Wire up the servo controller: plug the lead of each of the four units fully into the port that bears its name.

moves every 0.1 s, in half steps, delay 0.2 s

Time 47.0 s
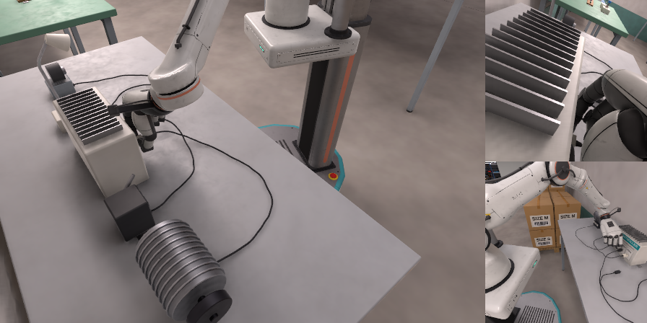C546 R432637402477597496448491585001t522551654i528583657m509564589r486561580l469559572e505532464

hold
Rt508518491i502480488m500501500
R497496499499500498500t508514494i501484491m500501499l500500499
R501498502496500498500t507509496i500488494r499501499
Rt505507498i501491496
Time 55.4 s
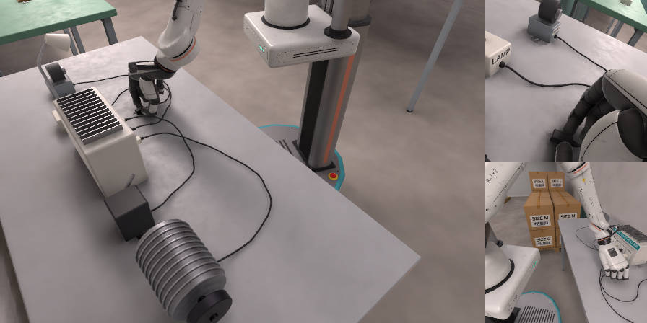C546 R422648450479597485436498577001t524550654i526581656m509562603r486557592l470556583e499507487

R507430493505504504500t501509497m500500496r500500496
R514418481505504504500m500500496r500501496l500501497
R529436454506504505500m500500496r500501496l500501497
R545464428506504505500m500500496r499501496l500501497
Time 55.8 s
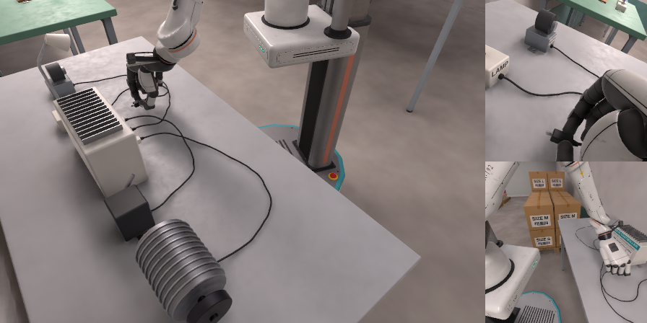C546 R422639449477596487437496578000t524551653i526581656m509562597r486557587l470557578e503503490

R557488413509504506500m500500496r499501496l500501497
R558498412506504505500
R557502410506502505500m500501497r500502498l500501498
R557500410506502505500
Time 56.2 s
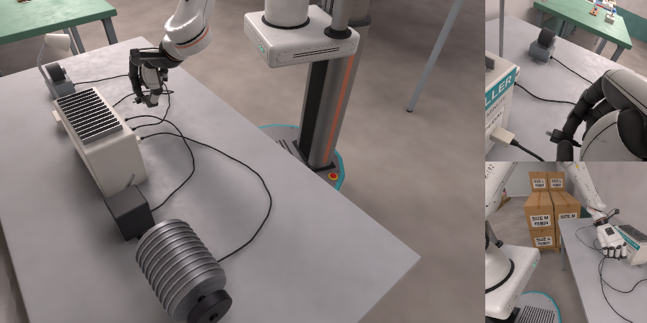C546 R433629433473596493440488579000t524551654i526581656m509562592r486558582l469559574e510507481

R558502412505504504500
R555506414503504505500m500501499r499502499
R546516422503502505500
R534528436502500503500
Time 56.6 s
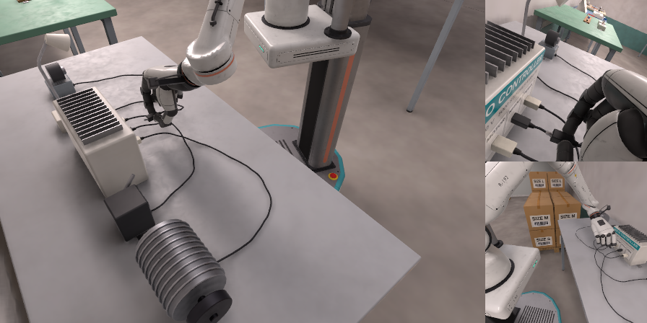C546 R443629415469595498443483580000t524551654i526581656m509563589r486560580l469559573e514515471

R514534461501500502500
R502532482
R498520497
hold
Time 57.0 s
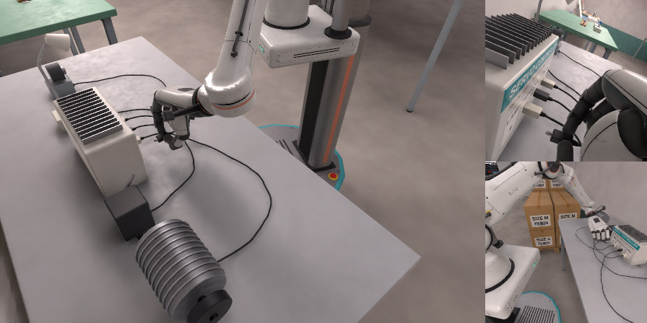C546 R450634402467594502445479581000t524551654i526581656m509564589r485561580l469559572e517529461

R501498502
hold
R500498500
R491498494500502500500
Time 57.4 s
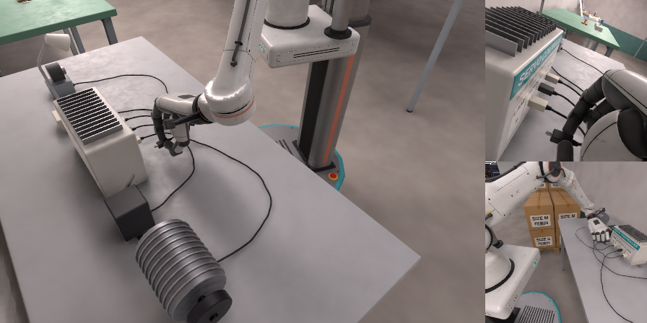C546 R450637401467594502445479581000t524551654i526581656m509564589r485561580l469559572e517530461

R481498486500504500500
R474498479500506500500
R473498478498506501500
R476500483
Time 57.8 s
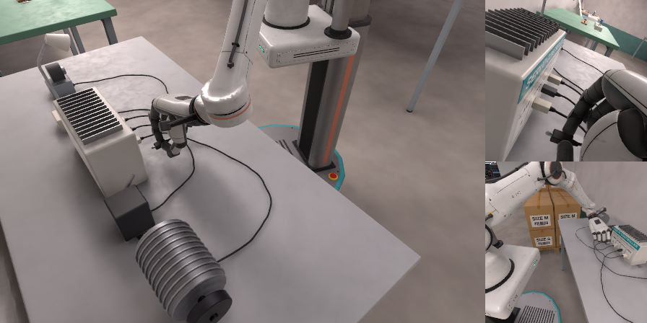C546 R447637398467594502446479582000t524551654i526581656m509564589r485561580l469559572e515536459

R479498488
R487498492
R491496494t502509496
R494498495
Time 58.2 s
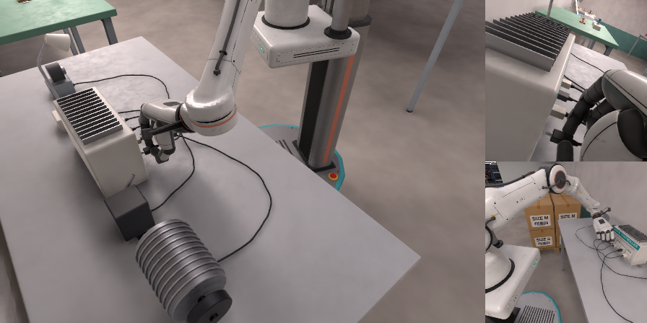C546 R442637395467594503448479583000t524551654i526581656m509564589r485561580l469559572e513541457

R495498496
hold
R497496499
hold
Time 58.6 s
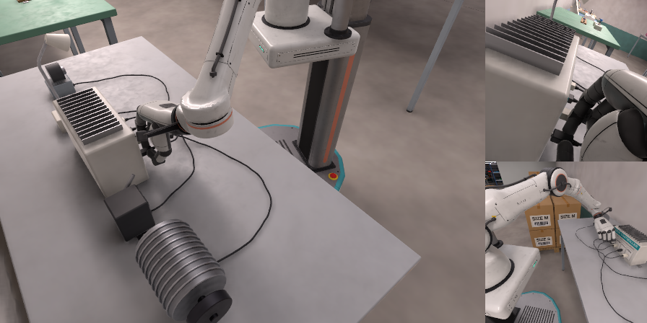C546 R441637393467594503448479583000t524551653i526581656m509564589r485561580l469559572e512543457

hold
Rt503514494i502486493m500500501
Rt504519491i503482490
R496496498
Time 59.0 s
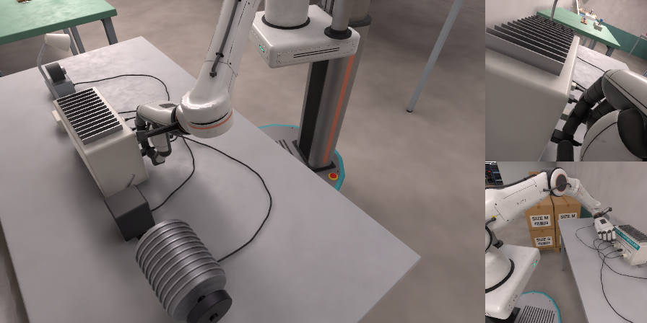C546 R441637393467594503448479583000t524551653i526581656m509564589r485561580l469559572e512543457

R493498497t505520490i504480489
R492498496
R492496496t505520490
R490496492
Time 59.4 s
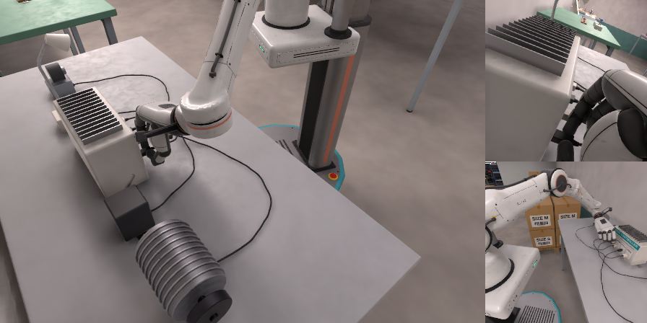C546 R440637393467594503448479583000t524552654i526581656m509564589r485561580l469559572e512544457

R487498492
R487498492
R487496492
hold
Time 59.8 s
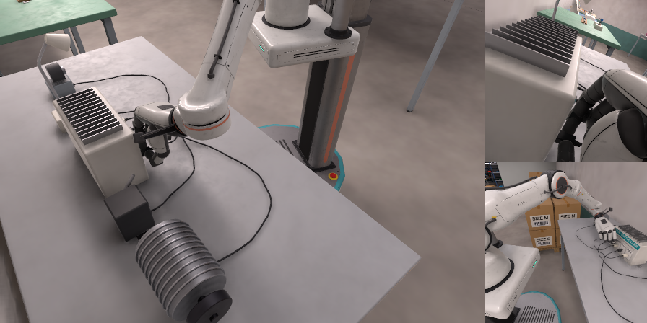C546 R439638392467594503448479583000t523552653i526582657m509564589r485561580l469559572e512545456

hold
hold
R497496499t503510496i501489495
R498496501t499500500i500499500
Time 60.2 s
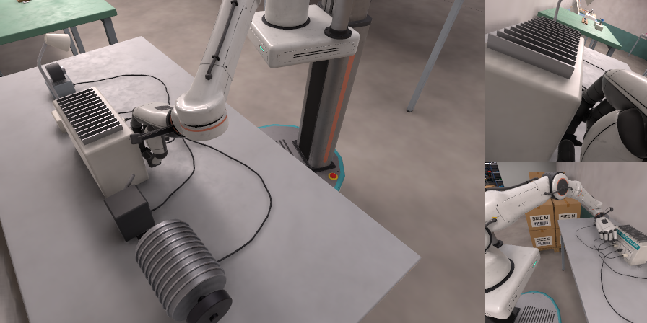C546 R439637391467594502448479583000t523553653i527581657m509564589r485561580l469559572e511547456

R501496502t500499500i500501500
R502494503t501498500i501502500
R508482509t501498499i500502499
R517466515t500498499i500502499
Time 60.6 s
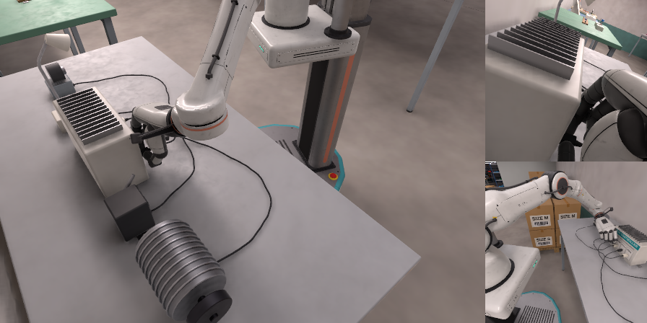C546 R439637391466594502448479583001t522551654i526583657m509564589r485561580l469559572e511546456

R529454524498492497500t500491500i498508499m500499506r500497504l501497503
R537454533497482495500t500486502i498513500m500498510r501496505l500498504
R545452542497478495500t499483505i497516502m500498511r500498510l501497508
R554454548497476492500t499489503m500500508r500499508l500500505
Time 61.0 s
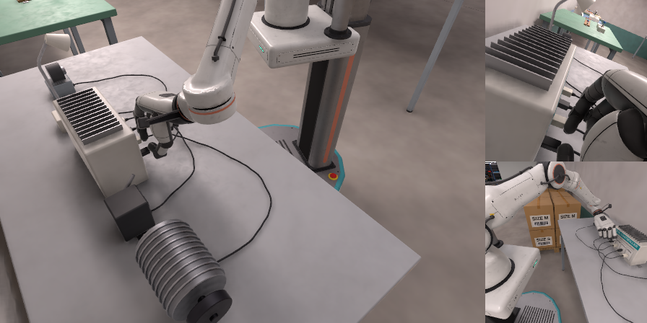C546 R444629395468595498442482579014t523542654i525591656m509562595r486558583l469557575e515529462

R559454551497474492500t500495501m500500506l501499503
R563454556497470492500r500500503l501500502
R563456556494470492500r500500503l501500502
R554462550497474492500l500500502
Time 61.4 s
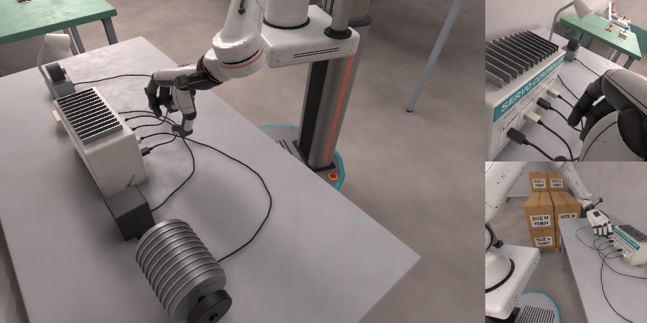C546 R457620405473596489426487565029t523531656i523602658m509562604r486557591l469556581e523506477

R544468540498478494500l500500502
R531476527499484496500l500500502
R522484521499490496500l501500502
R510492510l501499501
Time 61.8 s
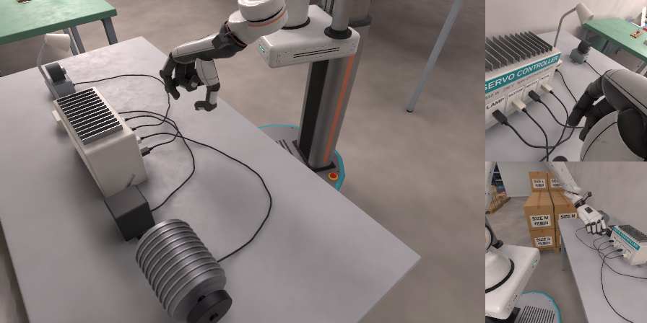C546 R467613414480596481415492552029t523531656i523602658m509562605r486557593l469556583e528493493

hold
hold
hold
hold
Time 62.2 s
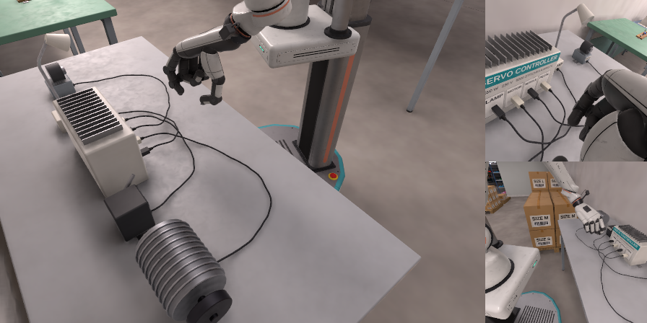C546 R468612415481596481414493550029t523531656i523602658m509562605r486557594l470555584e529492495

hold
hold
hold
hold
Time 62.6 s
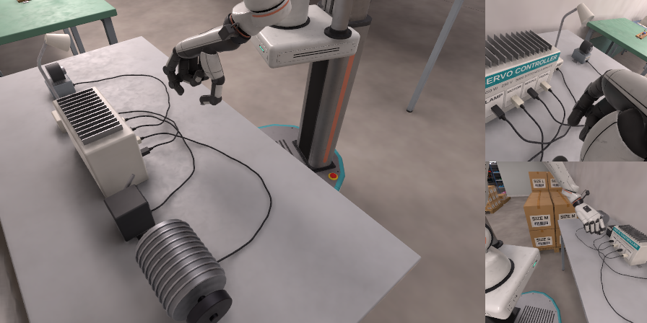C546 R468612415481596481414493550029t523531656i523602658m509562605r486557594l470555584e529492495

hold
hold
hold
hold
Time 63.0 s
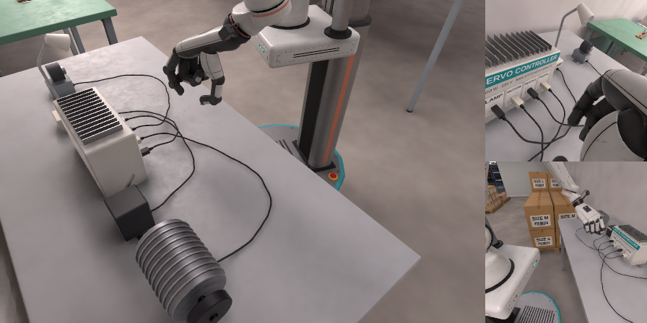C546 R468612415481596481414493550029t523531656i523602658m509562605r486557594l470555584e529492495

done
